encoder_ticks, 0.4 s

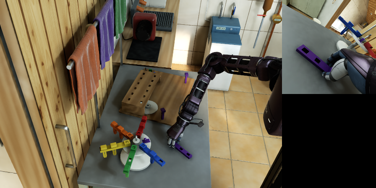R joints 70 39 -110 99 44 -29 36, 464 -50 13, 0 0 -100, 63 78 0, 19, tips 13 22 105, 20 54 106, 5 54 105, -8 34 55, -18 33 50. Torso joints 750. Base. Camera 511 864 1093, 11 -76 -65, -99 -15 2
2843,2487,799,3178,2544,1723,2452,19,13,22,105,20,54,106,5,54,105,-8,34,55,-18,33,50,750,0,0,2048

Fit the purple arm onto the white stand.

2923,2515,791,3256,2599,1679,2454,2,16,52,93,17,37,99,4,40,99,-8,34,51,-17,33,47,750,0,0,2048
